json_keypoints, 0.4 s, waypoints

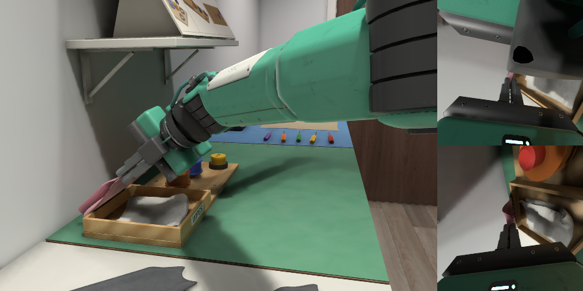R 801 101 104, 75 34 -57, -61 1 -79, 3. L 802 167 106, 79 -11 -61, -61 0 -79, 3. Base. Camera 490 748 313, 24 -94 -24, -97 -24 -2
{"right": {"points": [711.0, 60.6, 173.2, 807.6, 100.8, 113.4, 793.8, 101.1, 95.6]}, "left": {"points": [707.7, 180.5, 179.0, 795.1, 167.2, 97.1, 809.3, 167.2, 115.5]}, "base": [0.0, 0.0, 0.000]}

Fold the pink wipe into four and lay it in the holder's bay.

{"right": {"points": [681.5, 60.8, 161.7, 756.1, 101.2, 76.2, 739.2, 101.6, 64.2]}, "left": {"points": [679.7, 179.5, 168.4, 738.6, 167.1, 63.9, 758.6, 166.9, 78.0]}, "base": [0.1, 0.0, 0.000]}
